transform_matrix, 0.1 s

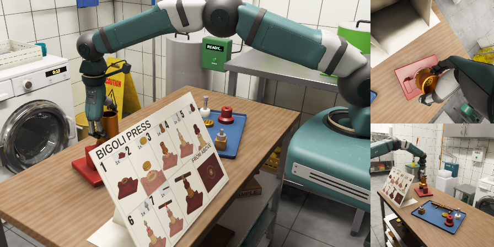R 669 218 156, 18 -57 -80, -22 77 -60, 67, tips 14 5 124, 22 87 125, 4 88 125. Base. Camera -87 809 617, 56 -70 -44, -78 -63 3
matrix: -0.959 -0.221 0.178 0.669 -0.284 0.768 -0.574 0.218 -0.010 -0.601 -0.799 0.156; gripper: 0.067; thumb: 0.014 0.005 0.124; index: 0.022 0.087 0.125; middle: 0.004 0.088 0.125
base: 0.000 0.000 0.000

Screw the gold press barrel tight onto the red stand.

matrix: -0.980 0.169 -0.107 0.671 0.199 0.786 -0.585 0.220 -0.014 -0.595 -0.804 0.155; gripper: 0.052; thumb: 0.015 0.019 0.124; index: 0.021 0.079 0.125; middle: 0.004 0.083 0.124
base: 0.000 0.000 0.001
